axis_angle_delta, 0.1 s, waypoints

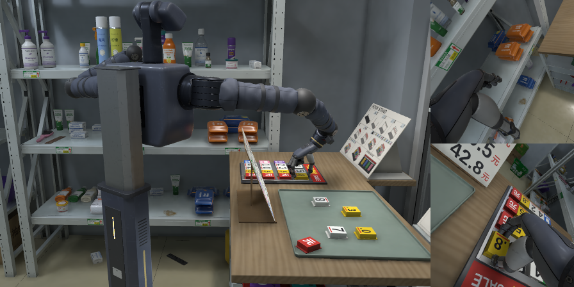R 515 -380 33, 0 -1 -100, -55 84 -1, 42, tips 14 19 124, 24 76 125, 6 76 125, -10 43 56, -22 42 51. L 384 324 329, 0 0 -100, -100 0 0, 96, tips 15 12 123, 21 -106 124, 4 -106 125, -12 -107 122, -28 -104 102. Base. Camera -928 -968 571, 79 56 -26, 58 -81 0

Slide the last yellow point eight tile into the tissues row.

right position: 0.2 0.1 0.0; rotation: -0.76 -0.65 0.09 0.2; gripper: 2.8; thumb: 0.3 2.9 -0.8; index: -0.2 -1.6 -0.4; middle: -0.1 -1.6 -0.5; ring: 0.0 0.0 0.0; little: 0.1 -0.2 0.1
left position: 0.0 0.0 0.0
base: 0.0 0.0 0.0
